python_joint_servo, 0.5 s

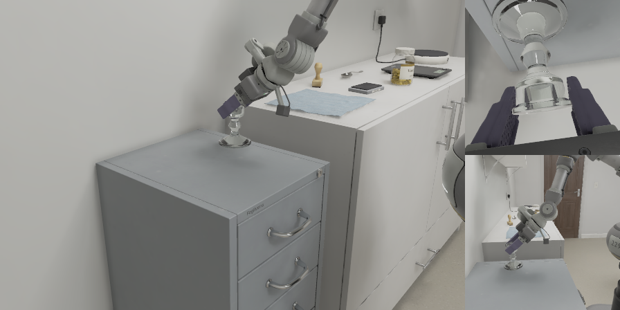R joints 30 56 22 105 18 -29 -32, 658 -145 40, 74 -17 -66, 23 97 0, 55. Torso joints 169. Camera 248 891 341, 34 -87 -36, -93 -36 -1
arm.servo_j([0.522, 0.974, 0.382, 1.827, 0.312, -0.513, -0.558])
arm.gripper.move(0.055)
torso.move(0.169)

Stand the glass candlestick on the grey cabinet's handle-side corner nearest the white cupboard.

arm.servo_j([0.517, 0.898, 0.381, 1.886, 0.339, -0.500, -0.552])
arm.gripper.move(0.045)
